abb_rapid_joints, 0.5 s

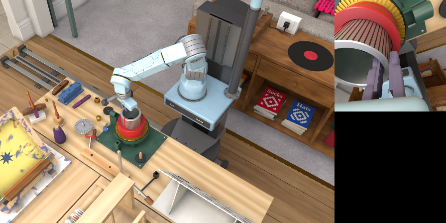R joints -30 34 -65 113 19 68 120, 481 -124 174, 1 2 -100, -21 -98 -2, 10. Torso joints 474. Base. Camera 1235 607 1423, -53 -35 -77, -59 81 4
MoveAbsJ [-30.0,33.7,-65.0,112.6,19.2,68.0,120.5], vmax, fine, tool0;
g_MoveTo 10.1;
Set_torso [474.1];
Set_base [0.0,0.0,0.0];

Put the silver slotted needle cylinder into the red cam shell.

MoveAbsJ [-27.8,36.0,-62.3,114.9,24.4,64.1,118.2], vmax, fine, tool0;
g_MoveTo 0.0;
Set_base [0.0,-0.1,0.0];
